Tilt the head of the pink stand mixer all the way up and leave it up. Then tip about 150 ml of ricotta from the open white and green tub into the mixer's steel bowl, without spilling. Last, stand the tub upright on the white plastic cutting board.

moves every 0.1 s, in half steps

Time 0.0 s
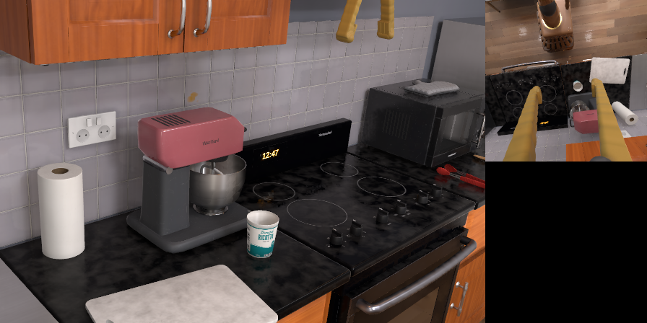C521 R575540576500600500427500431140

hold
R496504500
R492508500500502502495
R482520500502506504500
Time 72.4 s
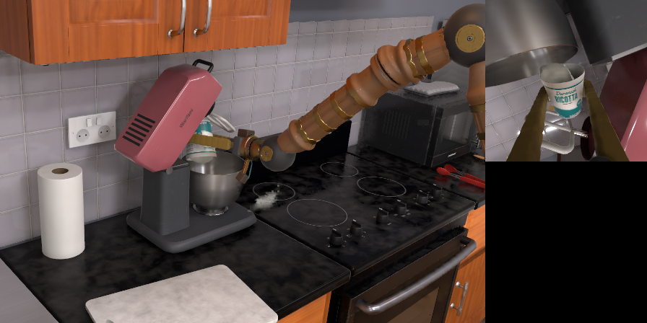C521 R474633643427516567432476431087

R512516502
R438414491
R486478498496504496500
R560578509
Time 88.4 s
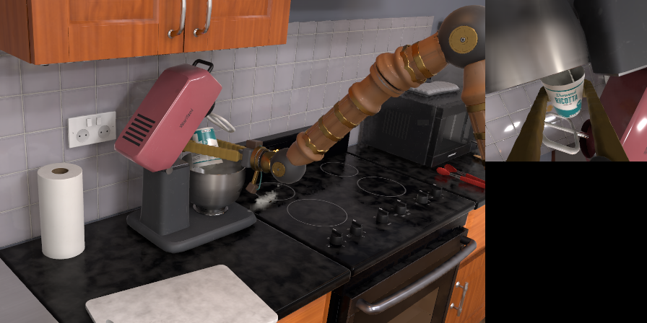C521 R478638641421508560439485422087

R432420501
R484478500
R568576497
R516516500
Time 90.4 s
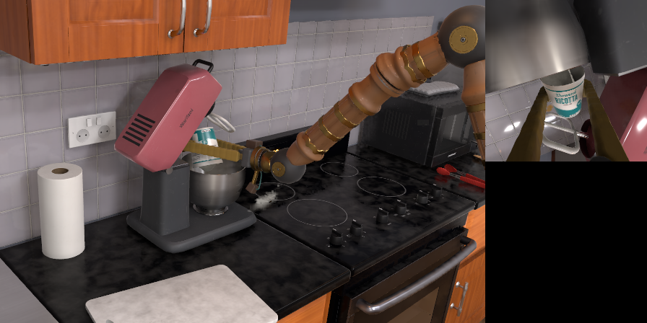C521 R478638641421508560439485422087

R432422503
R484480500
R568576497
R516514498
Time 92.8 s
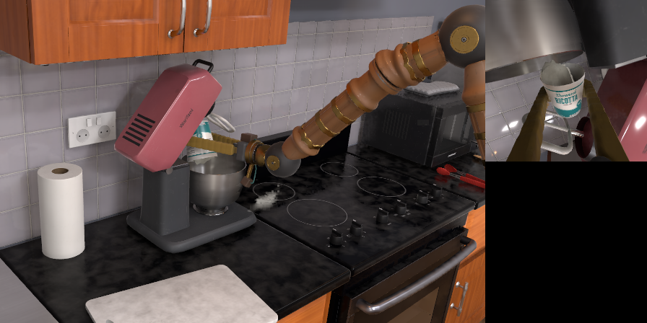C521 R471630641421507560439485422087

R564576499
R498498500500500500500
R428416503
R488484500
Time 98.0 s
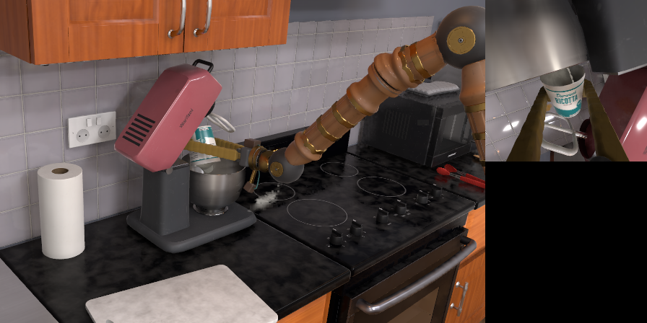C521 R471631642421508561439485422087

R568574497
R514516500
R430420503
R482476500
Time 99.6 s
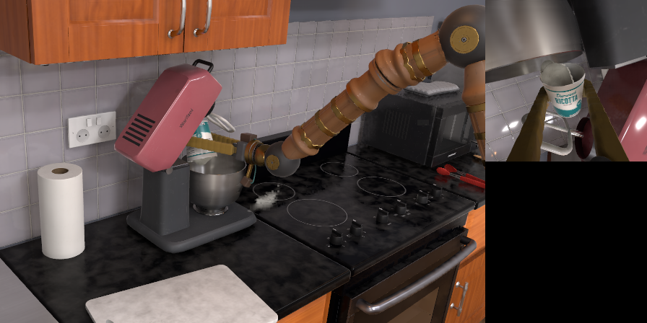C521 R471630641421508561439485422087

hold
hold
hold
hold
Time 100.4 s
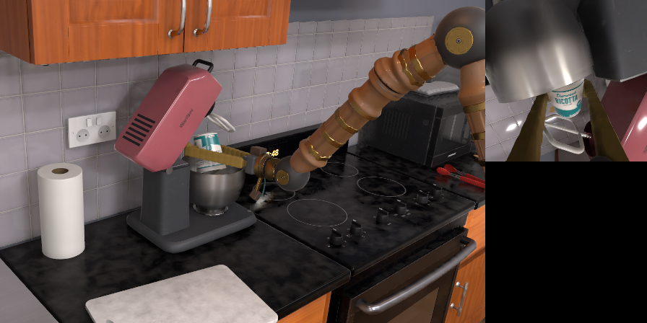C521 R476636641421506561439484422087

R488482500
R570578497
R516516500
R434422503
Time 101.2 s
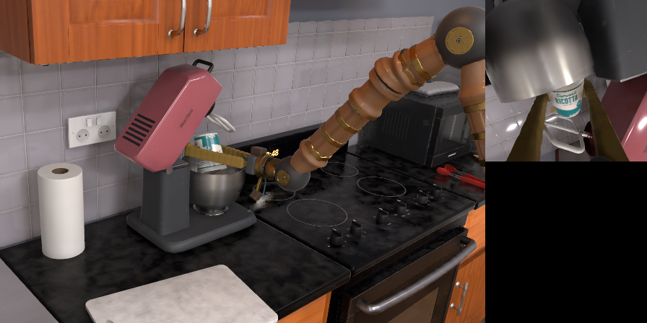C521 R476637641421506560439484422087

R484480500
R568576497
R516516500
R432422501
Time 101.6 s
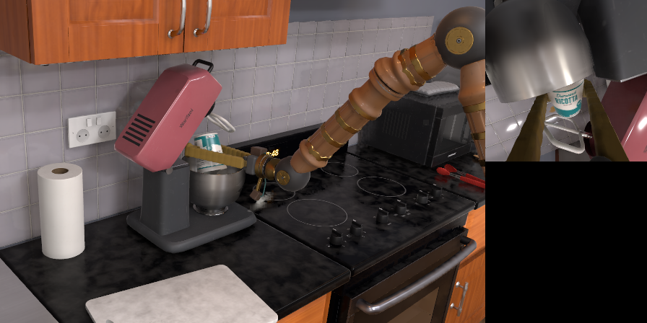C521 R476637641421506560439484422087

R484480500
R568576497
R516516500
R434420503
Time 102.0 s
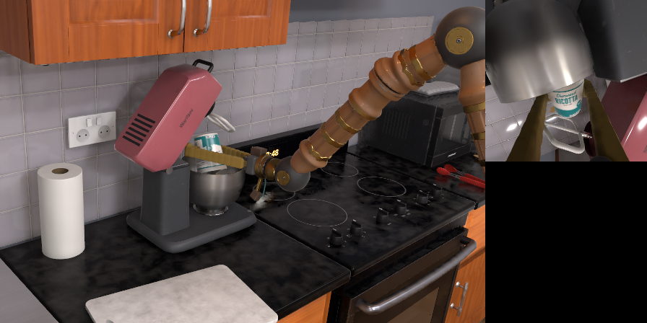C521 R476637641421506560439484422087

R486480500
R566576497
R514516500
R434420503
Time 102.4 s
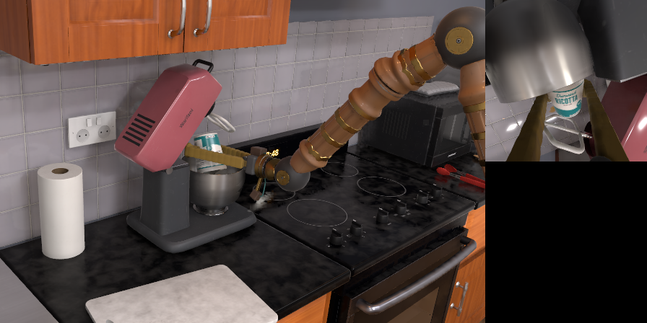C521 R479639641421507561439484422087

R486480500
R566576497
R514516500
R434420501
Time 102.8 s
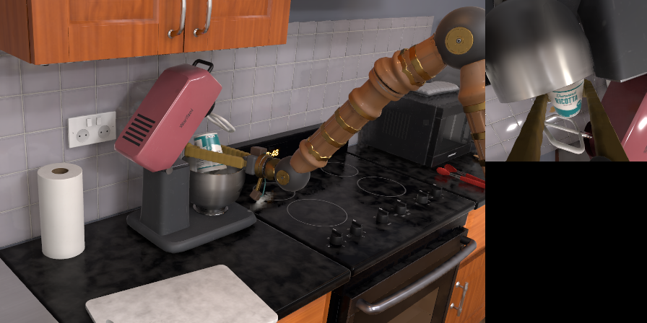C521 R476637641421506561439484422087

R486480500
R568576497
R514516500
R432422503
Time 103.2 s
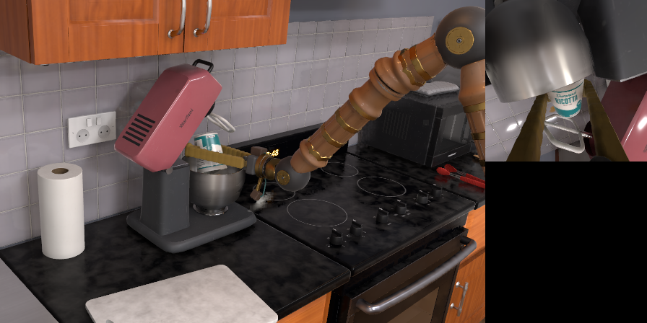C521 R479639641421507561439484422087

R486480500
R568576497
R514516500
R432420503
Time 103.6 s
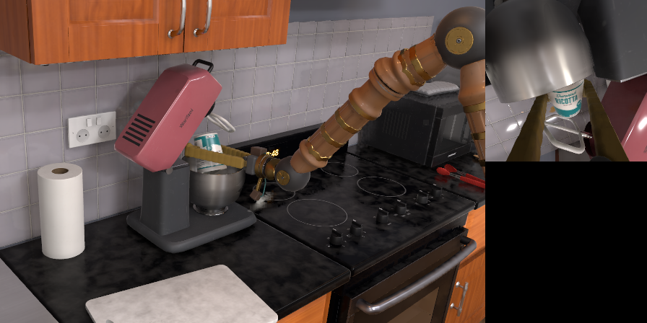C521 R476637641421506560439484422087

R486480500
R568576497
R516516500
R432422501
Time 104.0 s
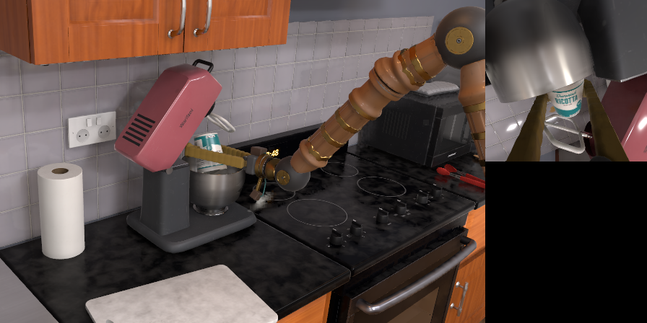C521 R479639641421507561439484422087

R484480500
R568576497
R516516500
R432420503
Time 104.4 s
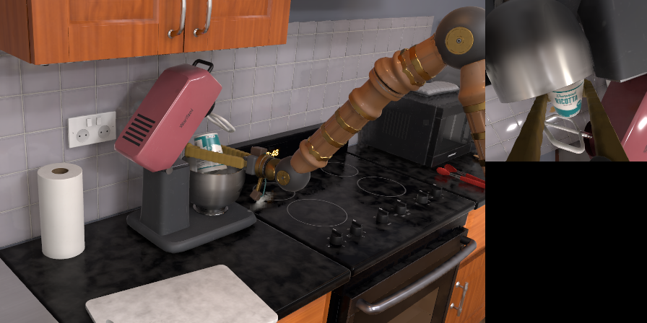C521 R476637641421506560439484422087

R484478500
R568576497
R516516500
R432422501
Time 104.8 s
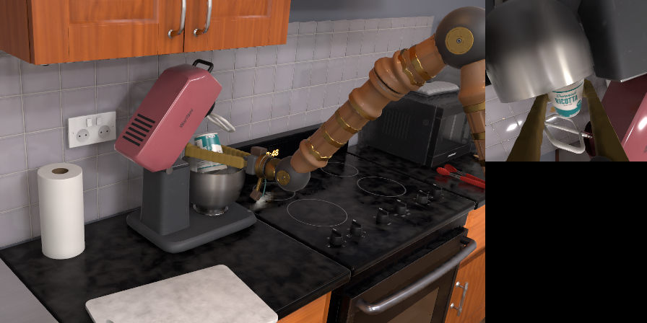C521 R479639641421507561439484422087

R484480500
R568576497
R516516500
R432420503
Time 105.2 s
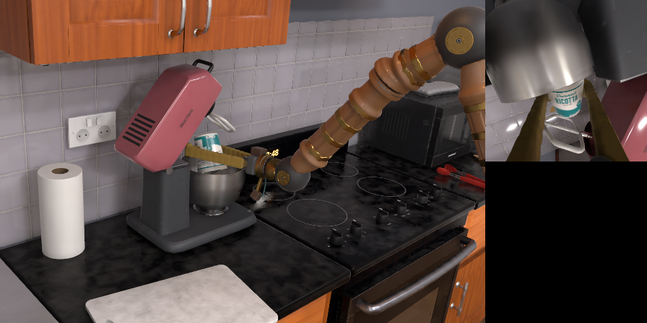C521 R476637641421506560439484422087

R484478500
R566576497
R516516500
R432420501
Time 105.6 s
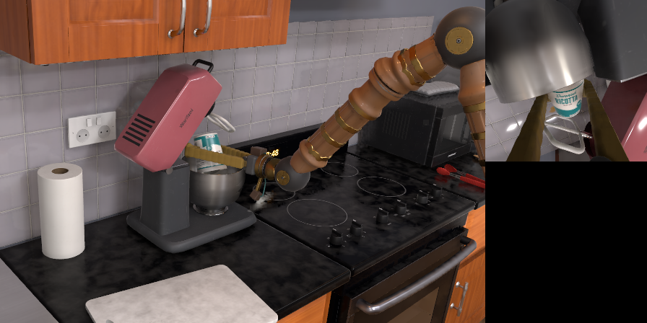C521 R479639641421507561439484423087

R482478500
R568578497
R532536500
R454446502
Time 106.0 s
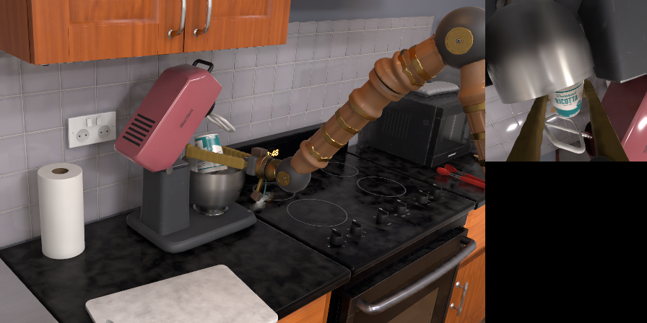C521 R478638641421506561439484422087

R448436501
hold
R498494498
hold
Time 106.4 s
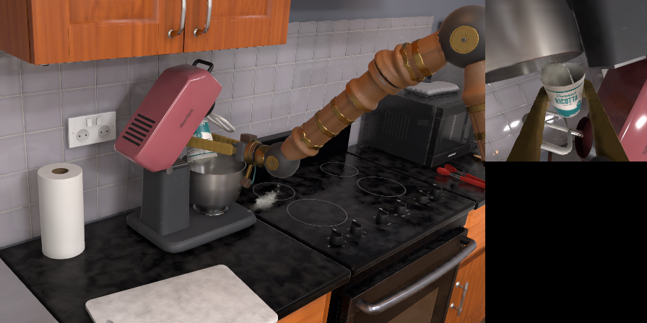C521 R471630641421507561438484423087

hold
hold
hold
hold
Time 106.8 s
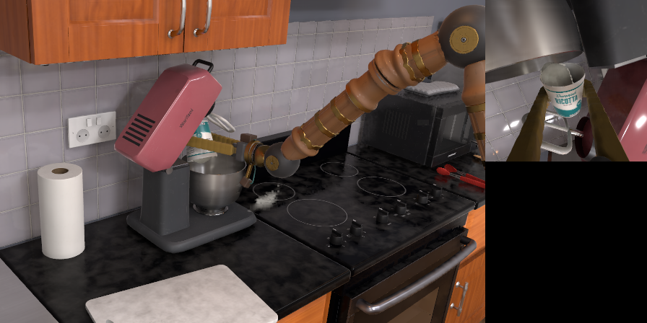C521 R471630641421507561439484423087

hold
hold
hold
hold
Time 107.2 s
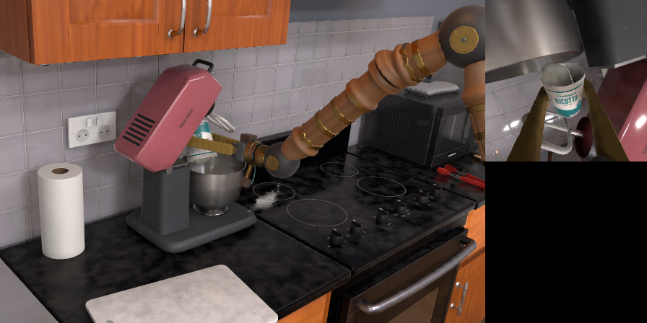C521 R471630641421507561439484423087

hold
R508506500
R542548502500498498500
R560572501
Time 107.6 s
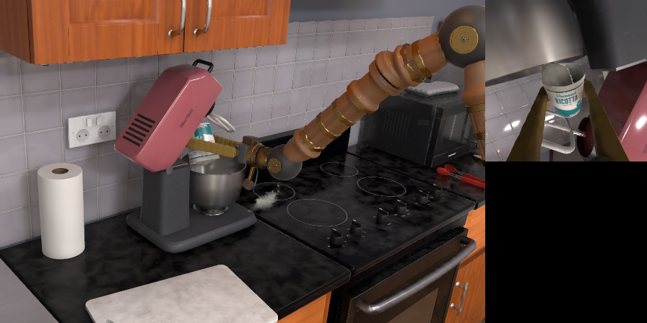C521 R475635641421508561439484423087

R494494500
R428414501
R486482500
R568578497
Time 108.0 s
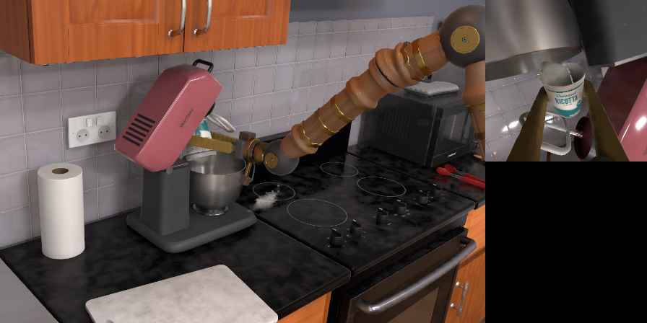C521 R473632642421509561438485423087

R516516500
R432420501
R484478500
R568576497
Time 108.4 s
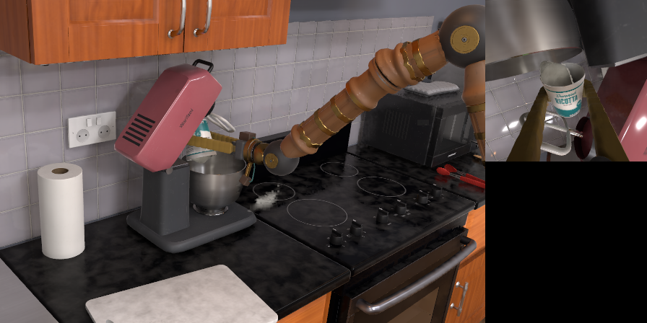C521 R473632642421509561438485423087

R514516500
R432420501
R484478500
R568574497
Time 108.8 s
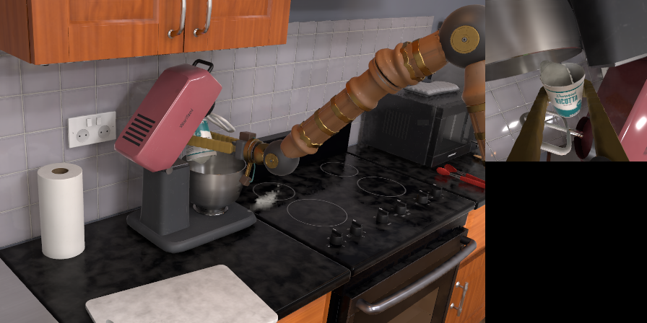C521 R473632642421509561438485423087

R514514500
R432420501
R484480500
R568576497
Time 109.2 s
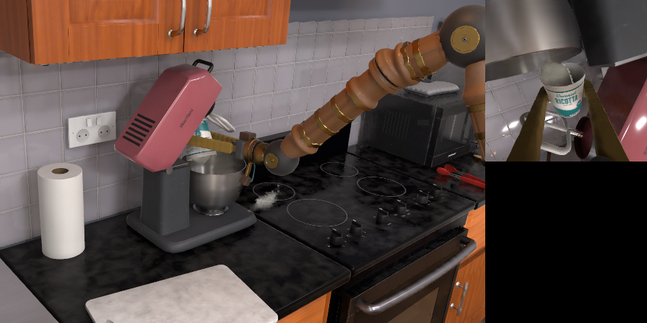C521 R473632642421509561438485423087

R514516500
R432420501
R484478500
R568574497
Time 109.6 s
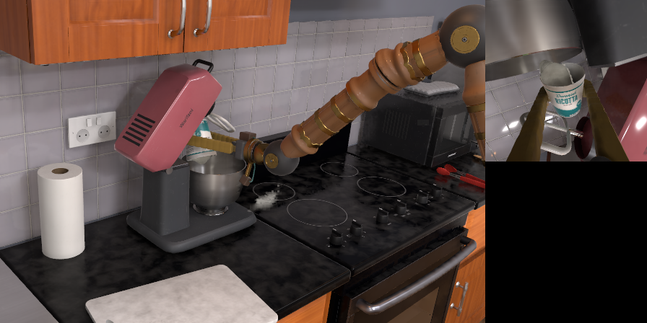C521 R473632642421509561438485423087

R514516500
R430420501
R484478500
R568576497
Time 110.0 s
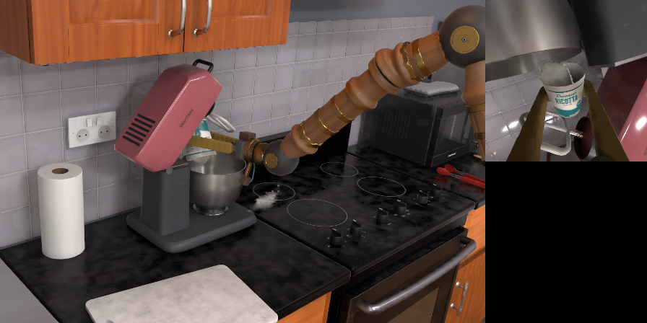C521 R473632641421509561438485423087

R514516500
R432420503
R484478500
R568574497
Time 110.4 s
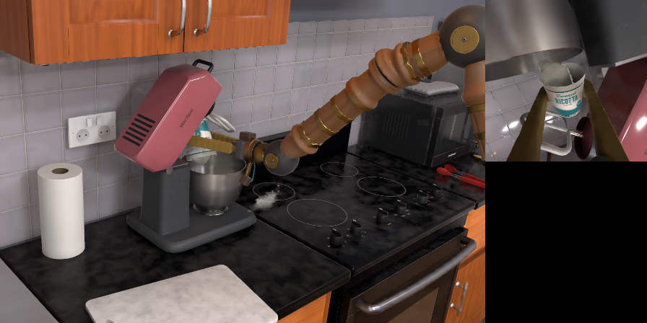C521 R473632642421509561438485423087

R514514498
R432420501
R484480500
R568576499
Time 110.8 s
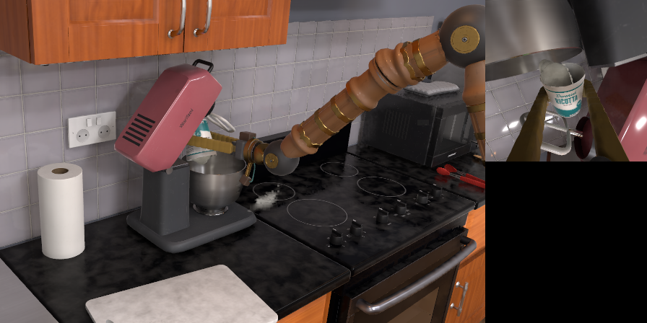C521 R473632641421509561438485423087

R514514500
R430420501
R484480500
R568574497
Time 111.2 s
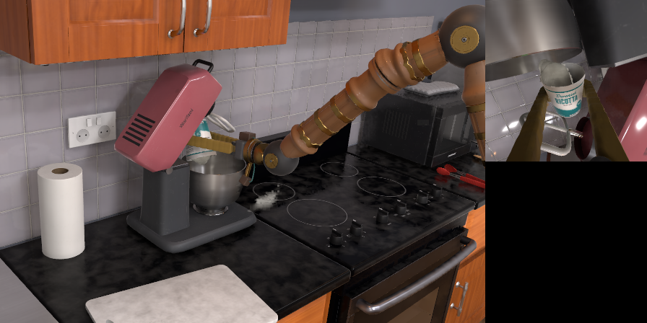C521 R473632642421509561438485423087

R514514500
R432420503
R484480500
R568576497
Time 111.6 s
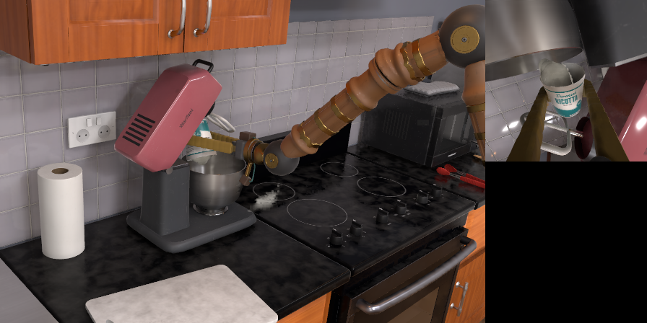C521 R473632642421509561438485423087

R514514500
R432420501
R484478500
R568574497
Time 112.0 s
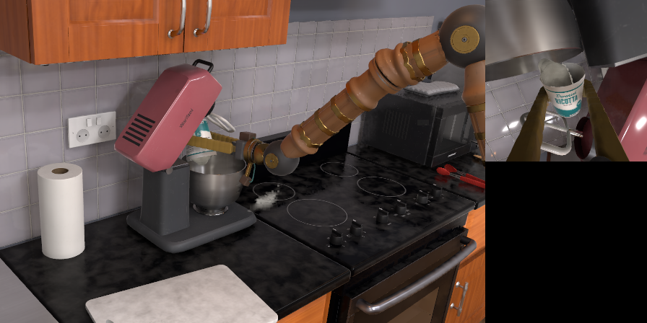C521 R473632641421509561438485423087

R514514500
R430420503
R484480500
R568576497
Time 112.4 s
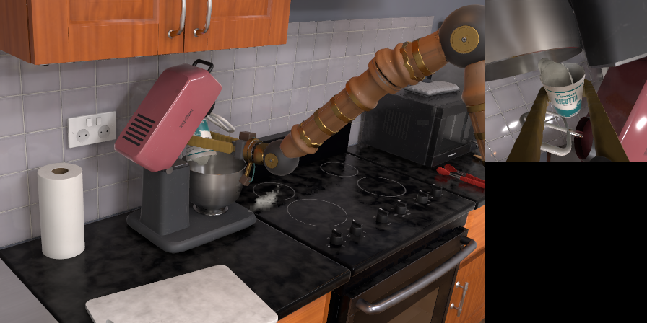C521 R470629642421508561439485423087

R514514500
R432420503
R484480500
R568574497
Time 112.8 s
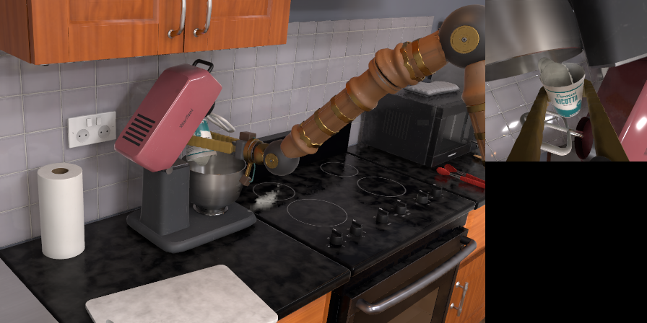C521 R473632642421509561438485423087

R514514500
R430420501
R482478500
R568576497
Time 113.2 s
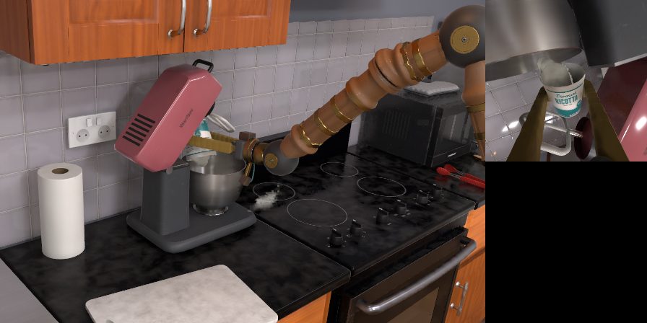C521 R472632641421509561438485423087

R532534500
R454446502
R448436501
R480474498
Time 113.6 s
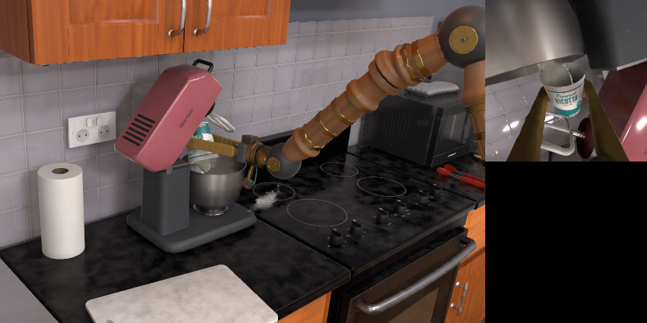C521 R472631642421508561439485422087

R496494498
hold
hold
hold
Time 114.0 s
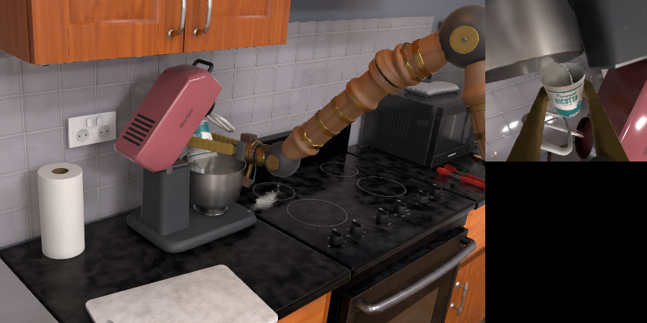C521 R471630641421508561439485422087

R500496500
hold
hold
hold
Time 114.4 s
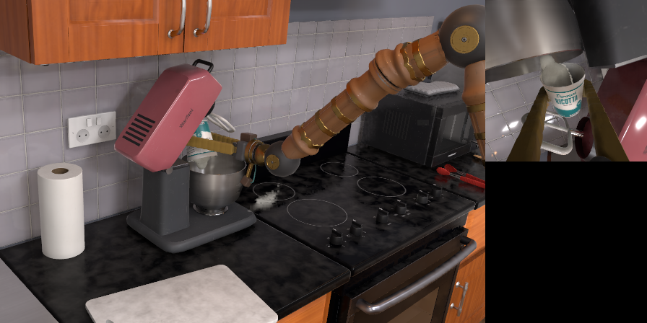C521 R471630641421508561439485422087

hold
hold
hold
hold
